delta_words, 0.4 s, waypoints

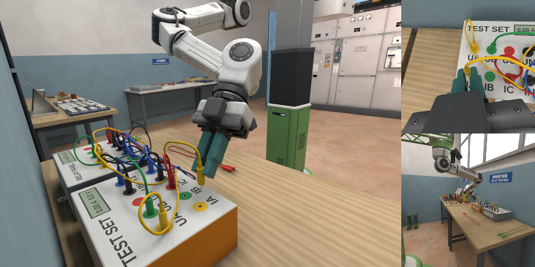R -3 170 331, -39 74 -54, -82 -1 58, 12. Base. Camera 335, -2 31 95, 100 6 0

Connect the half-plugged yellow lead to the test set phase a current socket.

R left 4 down 21 away 1 tipaway 0 close 12 B500500500
